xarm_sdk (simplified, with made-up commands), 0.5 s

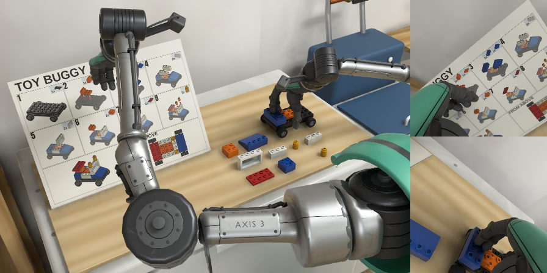R 547 -12 84, 0 0 -100, 100 -1 0, 73, tips 15 3 124, 24 91 125, 7 91 125, -10 39 64, -22 39 59. L 541 407 284, 0 0 -100, -100 0 0, 96, tips 15 12 123, 21 -106 124, 4 -106 125, -13 -107 122, -28 -104 102. Base. Camera -209 610 759, 71 -36 -61, -47 -88 -3
right.set_servo_cartesian([546.9, -11.6, 84.4, -179.7, -0.1, 89.6])
right.set_gripper_position(648)
right.move_thumb(15.1, 2.5, 124.4)
right.move_index(23.8, 90.9, 125.3)
right.move_middle(6.6, 90.6, 125.4)
right.move_ring(-9.6, 39.3, 63.9)
right.move_little(-21.6, 38.8, 59.3)
left.set_servo_cartesian([541.4, 406.9, 283.8, 180.0, -0.2, -90.1])
left.set_gripper_position(850)
left.move_thumb(15.1, 12.0, 123.1)
left.move_index(21.1, -105.7, 124.2)
left.move_middle(4.0, -106.2, 125.3)
left.move_ring(-12.5, -106.9, 121.5)
left.move_little(-28.1, -104.4, 102.2)
base.move(0.0, 0.0, 0.0)

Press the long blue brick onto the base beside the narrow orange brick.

right.set_servo_cartesian([546.4, -15.6, 61.1, -179.6, -0.1, 89.7])
right.set_gripper_position(644)
right.move_thumb(15.2, 2.9, 124.4)
right.move_index(23.8, 90.6, 125.3)
right.move_middle(5.8, 90.6, 125.4)
right.move_ring(-9.6, 40.2, 65.3)
right.move_little(-21.5, 38.8, 59.8)
left.set_servo_cartesian([541.4, 407.0, 283.7, 180.0, -0.1, -90.1])
base.move(0.2, 0.0, 0.0)
